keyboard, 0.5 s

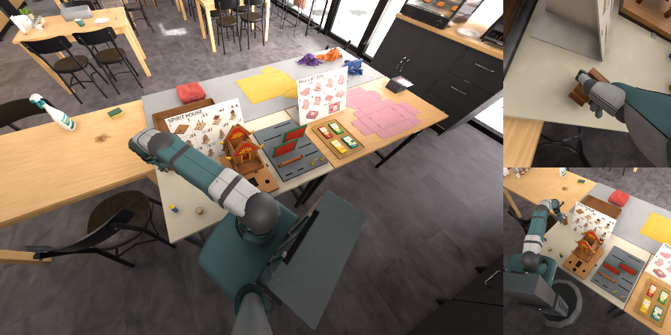R -550 832 515, -60 80 4, 80 60 -5, 0, tips 78 85 71, 22 59 88, 5 59 93. Base. Head -51 58. Camera 864, 0 85 53, 100 0 0

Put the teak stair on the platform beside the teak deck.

> thumb -15 2 0
